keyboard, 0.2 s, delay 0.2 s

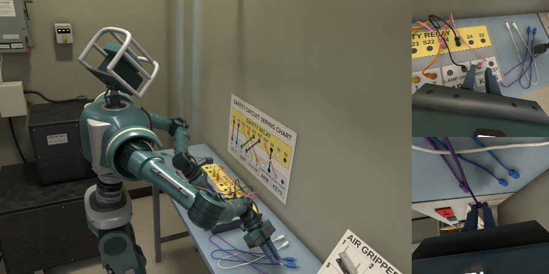R 267 853 872, 55 69 -47, 69 -6 72, 13. L 61 796 1159, 65 76 -1, -2 1 -100, 22. Base. Camera 1774, 1 42 91, 100 -3 0

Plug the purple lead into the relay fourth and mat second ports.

R> a7 r46 w1 i6 e3 l3 x12 L> a12 r32 w21 q1 j1 z14
